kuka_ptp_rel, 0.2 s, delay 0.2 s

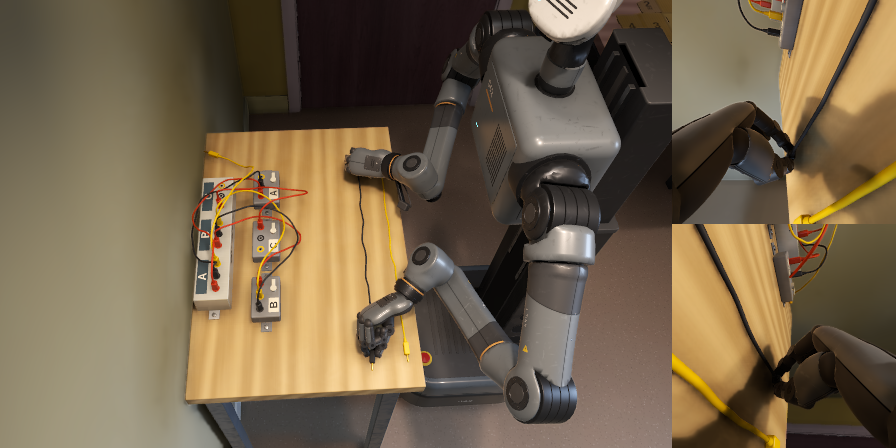R joints -1 39 -67 120 -46 -106 58, 359 -210 18, 11 -70 -70, 97 -7 21, 0, tips 15 37 123, 24 58 126, 6 44 68, -13 40 60. L joints 10 63 -77 128 -30 -106 76, 360 294 17, 9 70 -71, -97 -10 -22, 0, tips 15 -38 123, 25 -58 126, 6 -44 68, -13 -41 60. Torso joints 660. Base. Camera 480 724 1187, -4 -54 -84, -100 6 1

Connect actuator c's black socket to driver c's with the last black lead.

R: PTP_REL {A1 -2.48, A2 -1.76, A3 4.55, A4 4.30, A5 0.44, A6 1.60, A7 -3.10}
R: SET_thumb({thumb_x 0.4, thumb_y -6.6, thumb_z 3.0})
R: SET_index({index_x 0.9, index_y 6.8, index_z 4.5})
R: SET_middle({middle_x 0.0, middle_y 0.0, middle_z -2.4})
R: SET_ring({ring_x 0.0, ring_y 1.0, ring_z -0.6})
L: PTP_REL {A1 1.19, A2 0.45, A3 3.26, A4 3.48, A5 3.24, A6 0.14, A7 -0.12}
L: SET_thumb({thumb_x 0.5, thumb_y 6.2, thumb_z 1.6})
L: SET_index({index_x 0.9, index_y -6.4, index_z 2.7})
L: SET_middle({middle_x 0.0, middle_y 0.0, middle_z -1.4})
L: SET_ring({ring_x 0.0, ring_y -1.0, ring_z -1.4})
